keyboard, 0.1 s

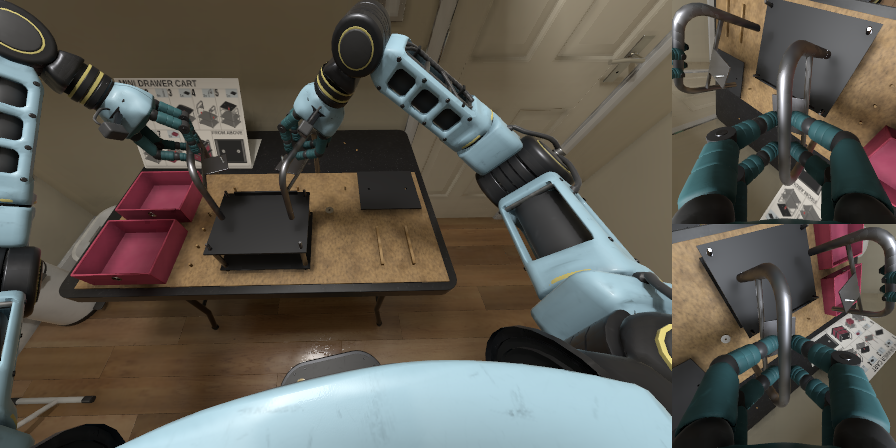R -76 287 400, -50 85 17, -80 -53 27, 7, tips 19 -11 131, 19 12 131, -19 12 131, -19 -11 131. L -301 287 395, 49 85 20, -79 52 -30, 7, tips 19 12 130, 19 -11 130, -19 -11 131, -19 12 130. Base. Camera 601, 0 82 57, 100 0 0

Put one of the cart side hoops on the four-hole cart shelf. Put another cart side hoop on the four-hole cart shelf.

R> a1 s8 q3 x7 L> a1 r1 s8 e3 x7
